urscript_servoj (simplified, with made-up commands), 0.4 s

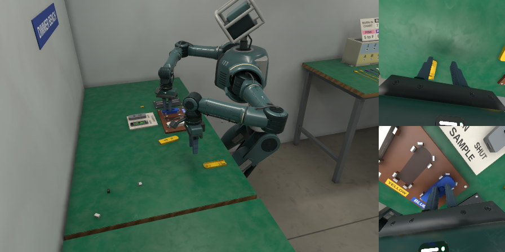R joints 95 17 -100 97 -87 81 3, 428 -14 840, 1 0 -100, 97 -23 1, 18. L joints 99 106 -93 126 -89 96 36, 274 450 891, 0 0 -100, 28 -96 0, 44. Torso joints 301. Base. Camera 248 1426 1560, 4 -86 -50, -100 -3 -2
right: servoj([1.6497, 0.2957, -1.7499, 1.6885, -1.5204, 1.4095, 0.0467])
right: rq_move(213)
left: servoj([1.7296, 1.8435, -1.6154, 2.1929, -1.5470, 1.6810, 0.6315])
left: rq_move(154)
set_torso([0.301])
set_base([0.000, 0.000, 0.0000])

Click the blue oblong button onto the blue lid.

right: servoj([1.6884, 0.3644, -1.7241, 1.7156, -1.4846, 1.4471, 0.0461])
right: rq_move(179)
left: servoj([1.7298, 1.8422, -1.6150, 2.1943, -1.5471, 1.6818, 0.6341])
set_base([0.000, 0.000, -0.0002])
